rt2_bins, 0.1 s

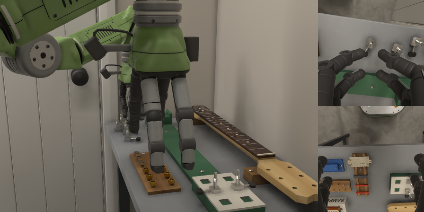R 371 -113 1056, 0 0 -100, 0 100 0, 126, tips 18 -74 147, 18 74 147, -18 74 147, -18 -74 147. L 437 444 937, 0 -1 -100, -12 99 -1, 19, tips 19 17 146, 18 -17 147, -18 -17 147, -18 16 146. Base. Camera 258 -579 1222, 23 94 -24, 97 -24 0

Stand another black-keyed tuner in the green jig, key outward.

0 128 128 128 128 128 128 0 128 128 128 128 128 128 128 128 128 128 128 128 128 128 128 128 128 128 216 128 128 128 128 128 128 128 128 128 128 128 128 128 128 128
